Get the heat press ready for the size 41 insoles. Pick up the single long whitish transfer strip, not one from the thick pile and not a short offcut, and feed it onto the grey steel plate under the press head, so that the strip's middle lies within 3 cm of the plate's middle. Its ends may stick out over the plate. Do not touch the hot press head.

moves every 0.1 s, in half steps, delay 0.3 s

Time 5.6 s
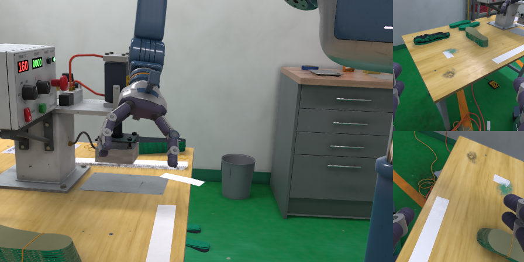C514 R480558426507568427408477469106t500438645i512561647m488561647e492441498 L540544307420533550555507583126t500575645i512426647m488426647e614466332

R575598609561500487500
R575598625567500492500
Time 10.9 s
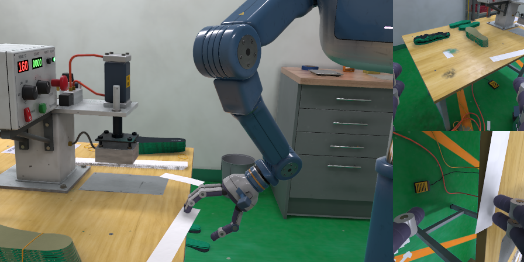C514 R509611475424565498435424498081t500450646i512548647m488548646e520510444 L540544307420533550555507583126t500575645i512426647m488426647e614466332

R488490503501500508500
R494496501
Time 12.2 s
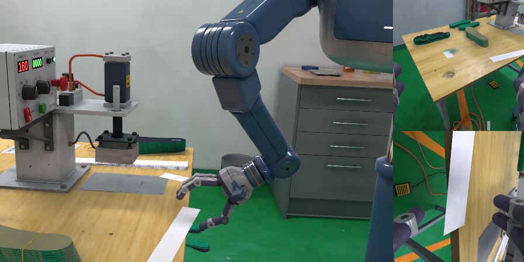C514 R504605474418557498443418498067t500458646i512542647m488542647e519508444 L540544307420533550555507583126t500575645i512426647m488426647e614466332

Rt500518498i500488500m500488501
Rt500517497i500487500m500488500
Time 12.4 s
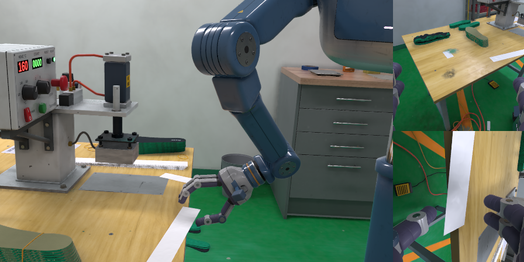C514 R504605474418557498443418498051t500468647i512537648m488538648e519508444 L540544307420533550555507583126t500575645i512426647m488426647e614466332

Rt500512497i500487499m500488499
Ri500487498m500487498
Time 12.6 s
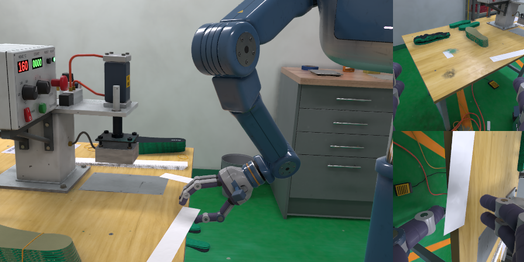C514 R504605474418557498443418498033t500480647i512530649m488531649e519508444 L540544307420533550555507583126t500575645i512426647m488426647e614466332

Rt500503499i500487498m500487498
Rm500489498
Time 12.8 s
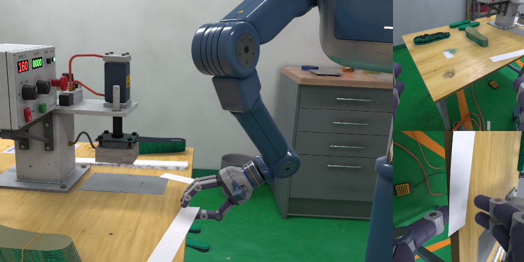C514 R504605474418557498443418498017t500490645i512523649m488524649e519508444 L540544307420533550555507583126t500575645i512426647m488426647e614466332

hold
hold
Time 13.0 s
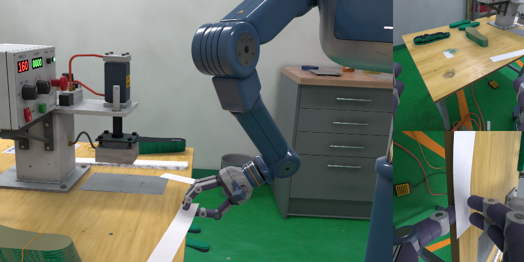C514 R504605474418557498443418498005t500494644i512515648m488517648e519508444 L540544307420533550555507583126t500575645i512426647m488426647e614466332

R502492502
R500482504
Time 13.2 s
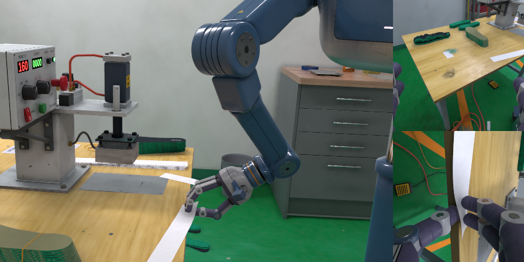C514 R504605474418557498443418498000t500494644i512510647m488511647e519508444 L540544307420533550555507583126t500575645i512426647m488426647e614466332

R491470511500498500500
R478462522500496500500
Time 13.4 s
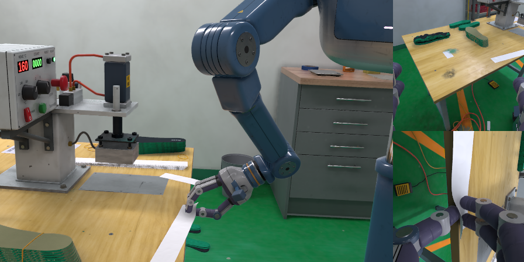C514 R504605474418557498443418498000t500494644i512510648m488509647e519508444 L540544307420533550555507583126t500575645i512426647m488426647e614467332

R463470537500494500500
R452482548
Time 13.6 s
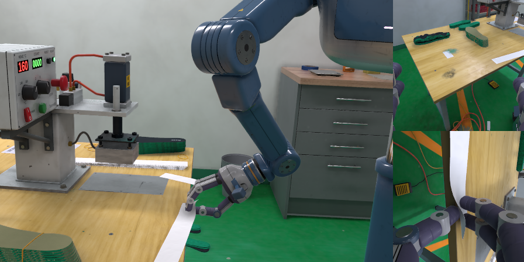C514 R504602475418557498443418498000t500493644i512510647m488509647e517506444 L540544307420533550555507583126t500575645i512426647m488426647e614467332

R452492548498496502500
R458498542
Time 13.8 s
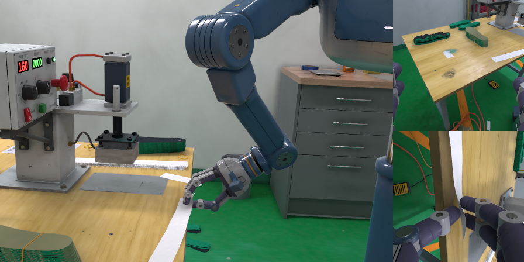C514 R500598477418557496443418497000t500494644i512509647m488509647e510503450 L540544306420532550555507583126t500575645i512426647m488426647e614467332

R471500530 L508496503
R484500519
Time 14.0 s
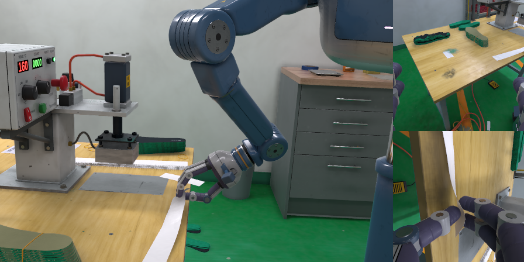C514 R495597482418558495443418496000t500494644i512508647m488508647e502502460 L540544307420533550555507583126t500575645i512426647m488426647e614467332

R493500509
hold
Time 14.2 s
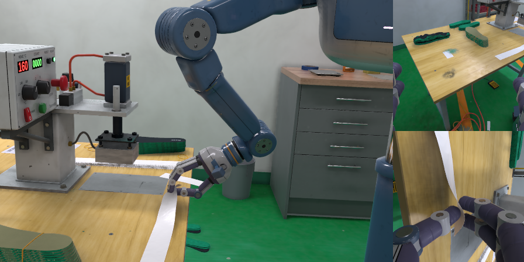C514 R490597486418557494443418496000t500494644i512508647m488508647e498501467 L540544307420533550555507583126t500575645i512426647m488426647e614466332

hold
hold
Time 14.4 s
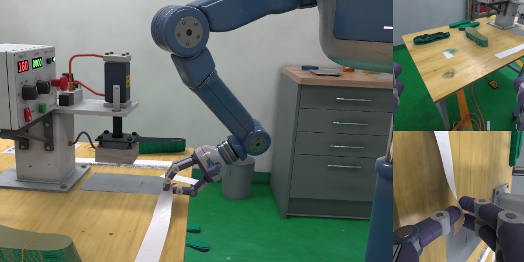C514 R489597488418557494443418496000t500494644i512508647m488508647e496501470 L540544307420533550555507583126t500575645i512426647m488426647e614466332

hold
hold
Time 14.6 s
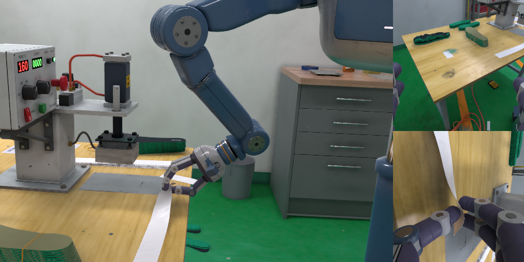C514 R489597488418557494443418496000t500494644i512508647m488508647e496501470 L540544307420533550555507583126t500575645i512426647m488426647e614466332

hold
R502500500
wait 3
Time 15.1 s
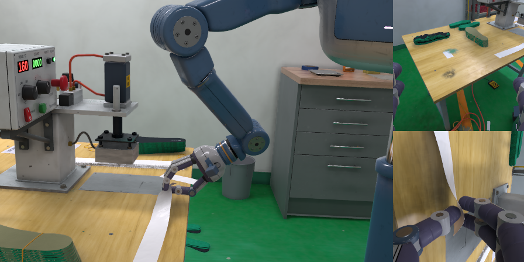C514 R489597488418557494443418496000t500494644i512508647m488508647e496501469 L540544307420533550555507583126t500575645i512426647m488426647e614466332

R497498512500500502500
R492498523500500504500
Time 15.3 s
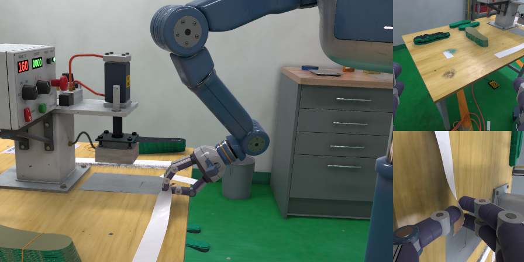C514 R489597487418557494443418496000t500494644i512508647m488508647e497501469 L540544307420533550555507583126t500575645i512426647m488426647e614466332

R480498540501498508500
R471496558499498510500
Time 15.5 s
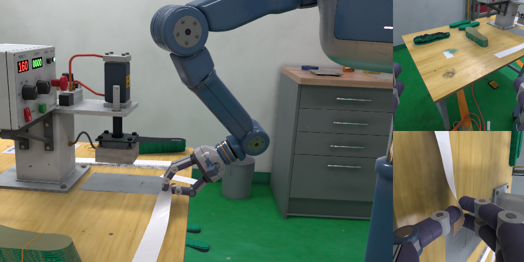C514 R488597488418557494444418496000t500494644i512508647m488508647e496501470 L540544307420533550555507583126t500575645i512426647m488426647e614466332

R467496575499500512500
R466494585499500512500
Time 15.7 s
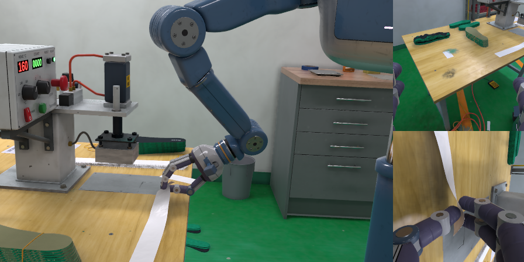C514 R486597491416554494446416495000t500494644i512508647m488508647e494502476 L540544307420533550555507583126t500575645i512426647m488426647e614466332

R470494592499498508500
R476496594
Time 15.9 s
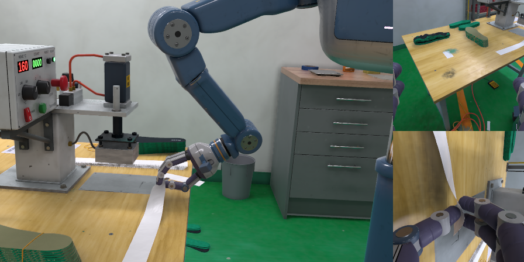C514 R482597499414551493449414496000t500494644i512508647m488508647e492502487 L540544307420533550555507583126t500575645i512426647m488426647e614466332

R482496593
R486496593
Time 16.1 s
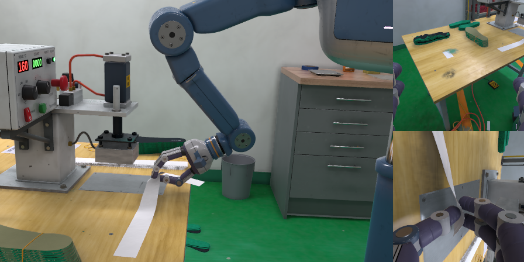C514 R479596509413548493452412496000t500494644i512508647m488508647e490502501 L540544307420533550555507583126t500575645i512426647m488426647e614466332

R488498587500500498500
R487498581
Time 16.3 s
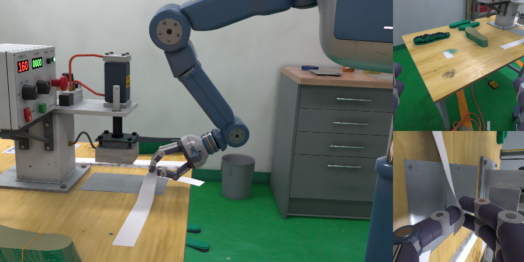C514 R476596519413548493452412495000t500494644i512508647m488508647e490499514 L540544307420533550555507583126t500575645i512426647m488426647e614466332

R482498573500498496500
R476498564
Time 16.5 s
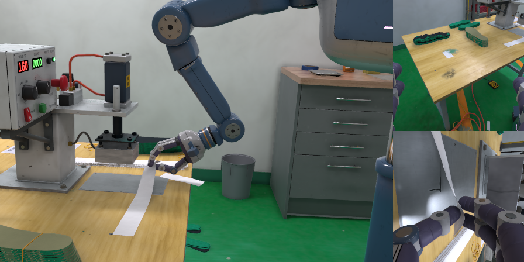C514 R475595528413548493452412495000t500494644i512508647m488508647e492497525 L540544307420533550555507583126t500575645i512426647m488426647e614466332

R471500556500500496500
R468500547500500496500
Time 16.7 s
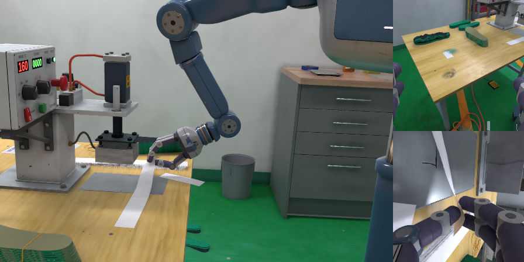C514 R473595536413549492451413495000t500494644i512508647m488508647e495493534 L540544307420533550555507583126t500575645i512426647m488426647e614466332

R466500541501500494500
R467500535
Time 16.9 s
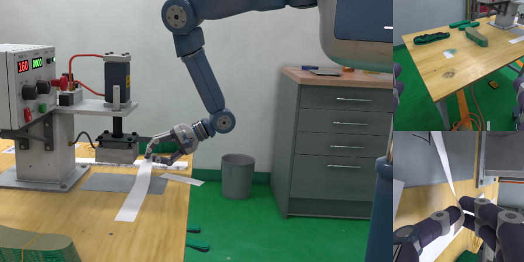C514 R469595542414550492450414495000t500494644i512508647m488508647e497490540 L540544307420533550555507583126t500575645i512426647m488426647e614466332

R471500528500500496500
R478500522
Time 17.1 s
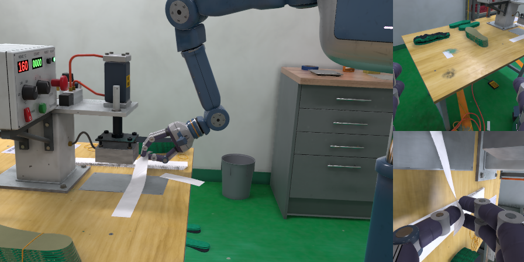C514 R466595546415552492448415494000t500494644i512508647m488508647e500487545 L540544307420533550555507583126t500575645i512426647m488426647e614466332

R485500515500500498500
R493500509
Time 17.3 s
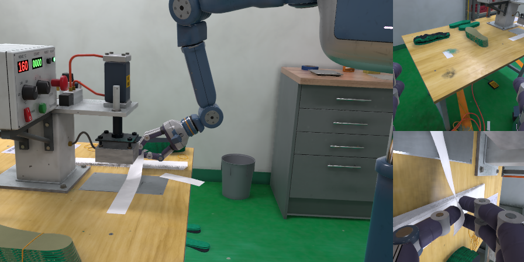C514 R462596549416553492447415494000t500494644i512508647m488508647e501486548 L540544307420533550555507583126t500575645i512426647m488426647e614466332

hold
hold
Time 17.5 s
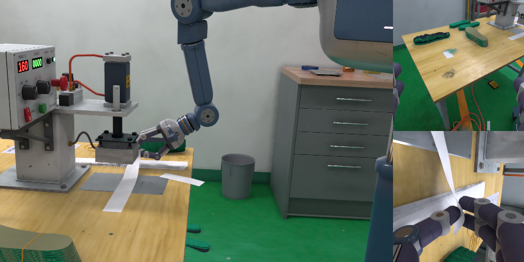C514 R460596551416554492446416494000t500494644i512508647m488508647e502485549 L540544307420533550555507583126t500575645i512426647m488426647e614466332

hold
R502496502t500489502i500507500m500507500
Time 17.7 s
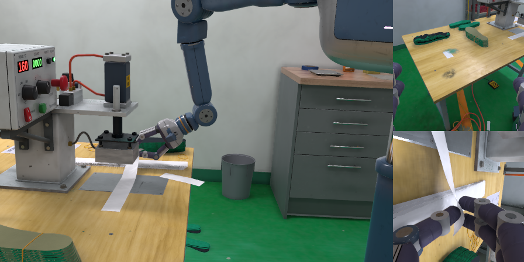C514 R460596551416554492446416494000t500494644i512508647m488508647e502485549 L540544307420533550555507583126t500575645i512426647m488426647e614466332

R502494502t500474501i500519499m500519500
R502492504t500474501i500520499m500521500
R501494508t500484500i500516500
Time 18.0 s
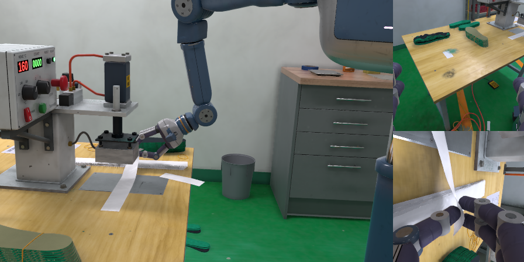C514 R460596551416554492446416494000t500492644i512509647m488509646e503485550 L540544307420533550555507583126t500575645i512426647m488426647e614466332

R503494514t500495500
R502494520500500502500
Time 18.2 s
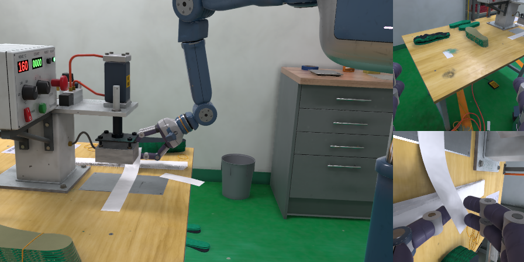C514 R460595551416554492446416494031t500474645i512522647m488522647e504484551 L540544307420533550555507583126t500575645i512426647m488426647e614466332

R504492526
R504492528500500504500
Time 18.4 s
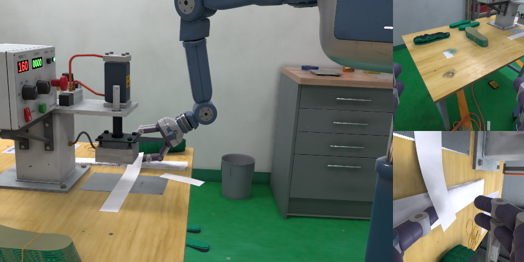C514 R460595552416554492446416494043t500468645i512528647m488529647e505484553 L540544307420533550555507583126t500575645i512426647m488426647e614466332

R501492532499500506500
R505492533499500508500
